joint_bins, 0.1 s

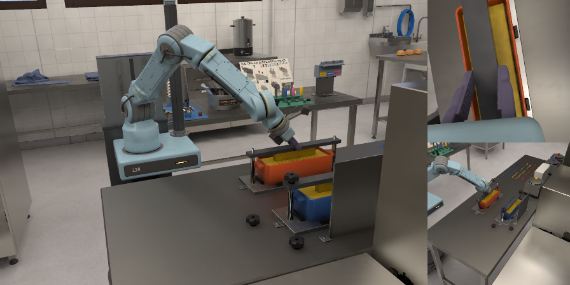R joints -16 47 26 88 24 34 85, 546 432 120, 0 65 -76, 100 0 0, 31. Torso joints 531. Base. Camera 1532 -162 533, -90 29 -33, 32 95 -4

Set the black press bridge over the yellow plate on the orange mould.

128 129 128 127 128 128 128 172 128 128 128 128
